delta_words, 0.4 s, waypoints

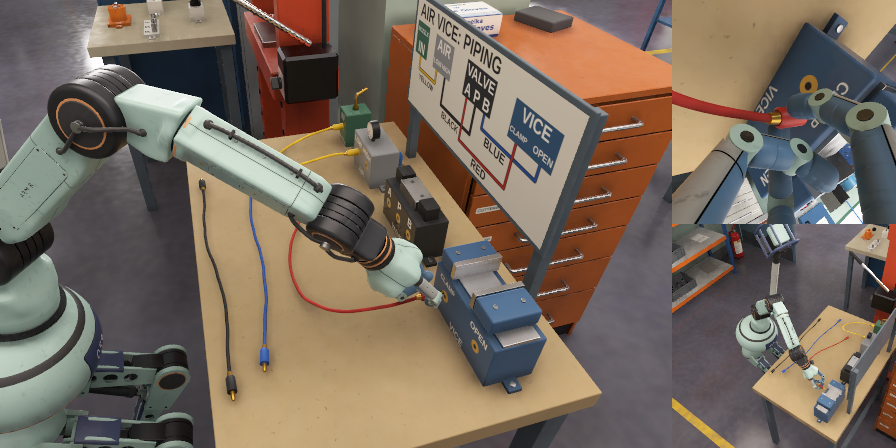R 153 630 561, 57 80 17, 77 -60 22, 20, tips 0 28 101, 13 4 143, -13 3 143. Base. Camera 711, 0 64 76, 100 -1 0

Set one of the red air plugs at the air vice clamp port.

R right 2 down 25 away 12 ccw 1 tipright 1 close 15t500500500i485498492m515498493 B500500500
